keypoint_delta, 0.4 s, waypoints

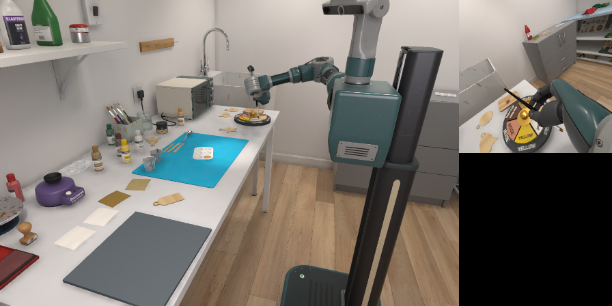R 148 402 1588, -29 58 76, 94 5 33, 4, tips 15 38 124, 24 56 125, 6 56 125, -10 43 56, -22 42 51. Base. Camera 554, 0 41 91, 100 -1 0

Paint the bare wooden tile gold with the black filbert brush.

R542502601551514506544512495t501516494i498492497m500492496r500500500l500500500 B500500500
